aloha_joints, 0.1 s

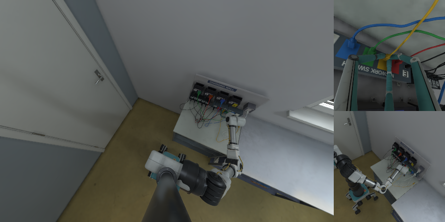R joints 30 35 -28 80 50 -53 -83, 746 -318 831, 60 28 -75, -19 96 21, 9, tips 0 -20 196, 6 2 200, -5 2 200. Torso joints 437. Base. Camera 36 18 1940, 38 18 -91, 41 -91 0
[0.516, 0.617, -0.485, 1.402, 0.870, -0.933, -1.444, 0.05, 0.000, -0.020, 0.196, 0.006, 0.002, 0.200, -0.005, 0.002, 0.200, 0.437, 0.000, 0.000, 0.000]

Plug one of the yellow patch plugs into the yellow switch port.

[0.474, 0.661, -0.462, 1.516, 0.856, -0.977, -1.383, 0.04, 0.000, -0.018, 0.196, 0.004, -0.004, 0.198, -0.004, -0.003, 0.199, 0.437, 0.000, 0.000, 0.000]
